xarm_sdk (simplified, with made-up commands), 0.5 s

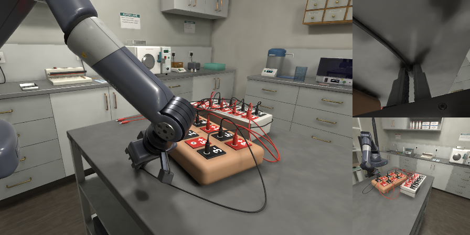R 422 -265 866, 0 64 -77, -100 1 0, 10. Base. Camera 190 -686 1170, 61 72 -34, 77 -64 2
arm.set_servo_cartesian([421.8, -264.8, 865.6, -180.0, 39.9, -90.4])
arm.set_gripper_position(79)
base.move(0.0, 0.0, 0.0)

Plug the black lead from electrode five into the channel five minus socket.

arm.set_servo_cartesian([434.4, -266.7, 941.4, -178.6, 37.7, -88.3])
arm.set_gripper_position(0)
base.move(0.1, 0.0, 0.0)
